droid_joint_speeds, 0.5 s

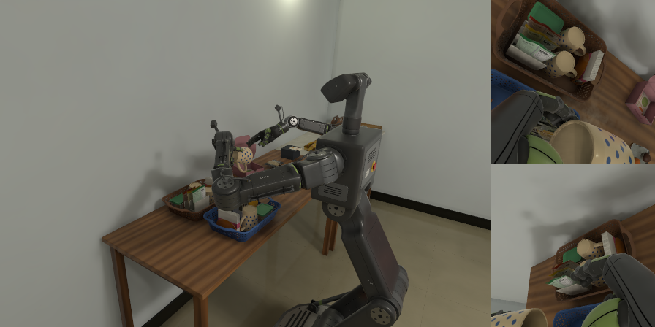R joints 61 62 -54 109 99 -43 82, 511 -134 361, -4 97 -25, 90 -7 -42, 94, tips 15 -8 124, 24 101 125, 6 102 125, -10 40 63, -22 40 56. L joints 71 49 -60 108 89 -62 115, 504 67 345, -6 -95 -31, -66 -20 73, 62, tips 15 -7 125, 24 -84 125, 6 -84 125, -10 -43 56, -22 -42 51. Torso joints 465. Base. Camera -289 1166 830, 52 -78 -36, -83 -56 2

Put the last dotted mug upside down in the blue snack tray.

[0.39, 0.17, 0.00, 0.08, -0.33, -0.74, -0.48, 0.01, 0.000, 0.000, 0.000, 0.000, 0.000, 0.000, 0.000, 0.000, 0.000, 0.000, 0.000, 0.005, -0.001, -0.001, 0.003, 0.40, -0.32, -0.33, 0.11, -0.46, -0.69, -0.04, 0.51, 0.000, 0.000, 0.000, 0.000, 0.000, 0.000, 0.000, 0.000, 0.000, 0.000, 0.000, 0.000, 0.000, 0.000, 0.000, 0.000, 0.000, 0.000, 0.000]
